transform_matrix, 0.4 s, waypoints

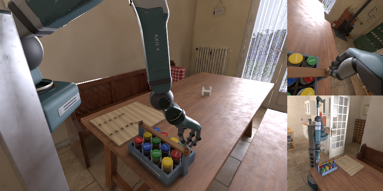R 159 -473 909, 0 0 -100, 17 -99 0, 2, tips 15 36 124, 24 52 125, 6 55 126. Base. Camera -298 -333 1303, 92 5 -39, 5 -100 -2
matrix: 0.985 0.172 0.001 0.159 0.172 -0.985 0.003 -0.473 0.001 -0.002 -1.000 0.909; gripper: 0.002; thumb: 0.015 0.036 0.124; index: 0.024 0.052 0.125; middle: 0.006 0.055 0.126
base: 0.000 0.000 0.000

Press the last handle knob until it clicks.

matrix: 0.985 0.171 0.000 0.159 0.171 -0.985 0.002 -0.473 0.000 -0.002 -1.000 0.906; gripper: 0.000; thumb: 0.015 0.042 0.124; index: 0.024 0.051 0.125; middle: 0.006 0.050 0.126
